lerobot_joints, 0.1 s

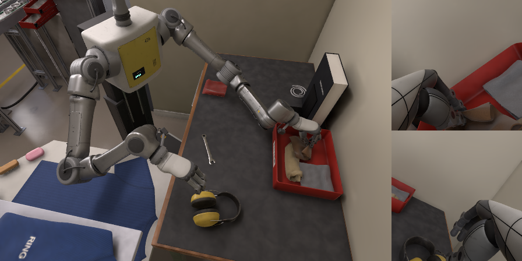R joints 25 50 -15 127 27 -72 43, 659 -305 1119, 41 9 -91, 90 8 42, 28, tips 15 28 135, 25 72 136, 7 72 136, -11 74 131. L joints 57 19 -42 51 -4 -55 71, 919 214 976, 38 9 -92, -86 -34 -39, 0, tips 17 -40 136, 26 -53 135, 7 -54 137, -11 -51 132. Torso joints 787. Base. Camera 863 -567 1820, -38 49 -78, 80 60 -1
{"right_j1.pos": 25.2, "right_j2.pos": 49.7, "right_j3.pos": -15.2, "right_j4.pos": 127.3, "right_j5.pos": 26.9, "right_j6.pos": -72.2, "right_j7.pos": 42.6, "right_grip.pos": 27, "right_thumb_x.pos": 14.8, "right_thumb_y.pos": 28.2, "right_thumb_z.pos": 134.5, "right_index_x.pos": 25.1, "right_index_y.pos": 72.4, "right_index_z.pos": 135.5, "right_middle_x.pos": 6.5, "right_middle_y.pos": 72.4, "right_middle_z.pos": 135.5, "right_ring_x.pos": -11.1, "right_ring_y.pos": 73.5, "right_ring_z.pos": 131.4, "left_j1.pos": 56.6, "left_j2.pos": 19.5, "left_j3.pos": -41.6, "left_j4.pos": 51.0, "left_j5.pos": -3.6, "left_j6.pos": -54.6, "left_j7.pos": 71.5, "left_grip.pos": 0, "left_thumb_x.pos": 16.6, "left_thumb_y.pos": -40.1, "left_thumb_z.pos": 136.1, "left_index_x.pos": 25.9, "left_index_y.pos": -53.4, "left_index_z.pos": 135.4, "left_middle_x.pos": 6.8, "left_middle_y.pos": -53.9, "left_middle_z.pos": 136.8, "left_ring_x.pos": -11.2, "left_ring_y.pos": -51.3, "left_ring_z.pos": 131.5, "t1.pos": 787.4, "forward.pos": 0.0, "left.pos": 0.0, "turn_left.pos": 0.0}

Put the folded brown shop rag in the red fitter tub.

{"right_j1.pos": 25.2, "right_j2.pos": 49.7, "right_j3.pos": -15.2, "right_j4.pos": 127.3, "right_j5.pos": 26.9, "right_j6.pos": -72.2, "right_j7.pos": 42.6, "right_grip.pos": 27, "right_thumb_x.pos": 14.9, "right_thumb_y.pos": 27.7, "right_thumb_z.pos": 134.3, "right_index_x.pos": 25.0, "right_index_y.pos": 72.3, "right_index_z.pos": 135.5, "right_middle_x.pos": 6.5, "right_middle_y.pos": 72.4, "right_middle_z.pos": 135.5, "right_ring_x.pos": -11.1, "right_ring_y.pos": 73.6, "right_ring_z.pos": 131.3, "left_j1.pos": 57.2, "left_j2.pos": 19.0, "left_j3.pos": -41.8, "left_j4.pos": 48.1, "left_j5.pos": -3.6, "left_j6.pos": -52.4, "left_j7.pos": 72.0, "left_grip.pos": 0, "left_thumb_x.pos": 18.6, "left_thumb_y.pos": -56.7, "left_thumb_z.pos": 130.9, "left_index_x.pos": 23.4, "left_index_y.pos": -45.5, "left_index_z.pos": 132.5, "left_middle_x.pos": 6.5, "left_middle_y.pos": -47.9, "left_middle_z.pos": 134.2, "left_ring_x.pos": -11.2, "left_ring_y.pos": -51.3, "left_ring_z.pos": 131.6, "t1.pos": 787.4, "forward.pos": 0.0, "left.pos": 0.0, "turn_left.pos": 0.0}
